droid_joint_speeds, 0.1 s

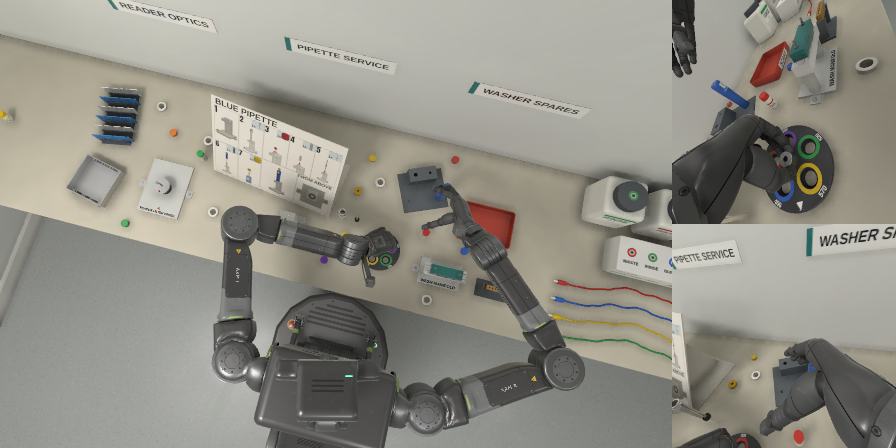R joints 96 63 -91 108 80 -37 69, 540 -173 201, 5 67 -74, 100 -7 0, 96, tips 15 -12 123, 21 106 124, 4 106 125, -13 107 122, -28 104 102. L joints 87 20 -102 108 51 -49 48, 416 -74 27, 0 -1 -100, -58 81 -1, 16, tips 15 -29 124, 24 -59 125, 6 -60 125, -10 -40 61, -21 -40 56. Torso joints 255. Base. Camera 220 31 1357, 18 4 -98, 24 -97 0

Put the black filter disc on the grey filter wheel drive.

[0.00, 0.00, 0.00, 0.01, 0.00, 0.00, 0.00, 0.00, 0.000, 0.000, 0.000, 0.000, 0.000, 0.000, 0.000, 0.000, 0.000, 0.000, 0.000, 0.000, 0.000, 0.000, 0.000, 0.17, 0.03, 0.10, 0.10, 0.21, -0.10, -0.04, 0.99, 0.000, 0.000, 0.000, 0.000, 0.000, 0.000, 0.000, 0.000, 0.000, -0.005, 0.000, -0.009, -0.001, -0.006, -0.013, 0.000, 0.000, 0.000, 0.00]
